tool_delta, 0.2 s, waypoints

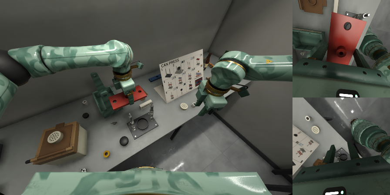R 237 379 237, 0 100 -1, -1 -1 -100, 39. L -90 377 310, -1 100 -1, 49 0 -87, 80. Base. Head 0 52. Camera 1428, 0 78 62, 100 0 0

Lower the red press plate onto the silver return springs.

R499500500 L506502515500501500490 B500500500
